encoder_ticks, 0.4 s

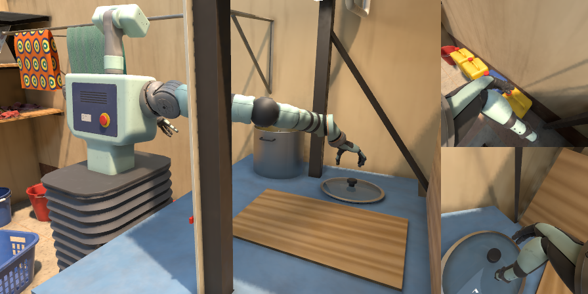R joints 29 84 -37 57 76 -44 87, 483 -738 890, 33 7 -94, 29 -96 3, 64, tips 13 1 104, 20 78 105, 5 77 105. L joints 25 11 -30 132 49 -144 172, 435 80 929, 44 -57 -70, -47 -81 36, 81, tips 13 10 103, 18 -89 104, 3 -90 105. Torso joints 246. Base. Camera -728 -906 1298, 82 50 -29, 52 -86 -2
2378,3002,1627,2699,2912,1542,3040,64,13,1,104,20,78,105,5,77,105,2332,2169,1709,3553,2605,413,4007,81,13,10,103,18,-89,104,3,-90,105,246,0,0,2048

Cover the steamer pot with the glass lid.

2399,2911,1618,2578,2873,1608,2976,64,13,1,104,20,78,106,5,77,105,2332,2169,1709,3554,2604,412,4007,81,13,10,103,18,-89,104,3,-90,105,246,0,0,2048
